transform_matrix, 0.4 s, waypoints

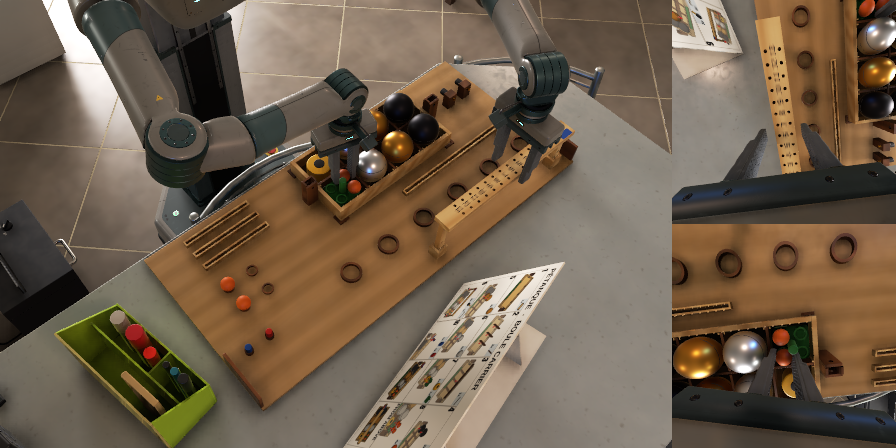R 538 -10 961, 0 0 -100, -27 -96 0, 28. L 799 213 1063, 0 0 -100, -100 1 0, 62. Base. Camera 1197 -598 2181, -40 34 -85, 65 76 0
right matrix: 0.962 -0.273 0.002 0.538 -0.273 -0.962 -0.004 -0.010 0.004 0.003 -1.000 0.961; gripper: 0.028
left matrix: -0.015 -1.000 -0.002 0.799 -1.000 0.015 0.001 0.213 -0.001 0.002 -1.000 1.063; gripper: 0.062
base: 0.000 0.000 0.000

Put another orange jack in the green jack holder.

right matrix: 0.962 -0.273 0.003 0.539 -0.273 -0.962 -0.004 -0.010 0.004 0.003 -1.000 0.960; gripper: 0.043
left matrix: -0.015 -1.000 -0.002 0.799 -1.000 0.015 0.002 0.213 -0.001 0.002 -1.000 1.063
